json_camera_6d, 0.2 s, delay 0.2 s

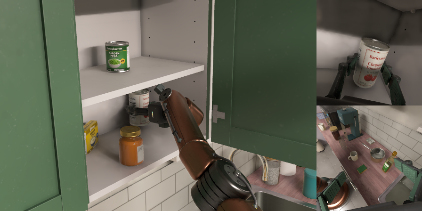R 504 231 1360, -76 64 8, -34 -50 80, 138. L -65 6 1385, -57 -8 82, 82 -19 55, 68. Camera 2026, -2 -95 -30
{"right": {"position": [0.504, 0.231, 1.360], "rotation": [-0.553, -0.582, -0.596, -0.340, -0.496, 0.799], "gripper": 0.138}, "left": {"position": [-0.065, 0.006, 1.385], "rotation": [-0.107, -0.979, -0.174, 0.816, -0.186, 0.547], "gripper": 0.068}}

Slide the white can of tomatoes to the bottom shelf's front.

{"right": {"position": [0.504, 0.231, 1.360], "rotation": [-0.553, -0.582, -0.597, -0.340, -0.496, 0.799], "gripper": 0.138}, "left": {"position": [-0.057, 0.007, 1.376], "rotation": [-0.106, -0.979, -0.176, 0.817, -0.186, 0.546], "gripper": 0.053}}
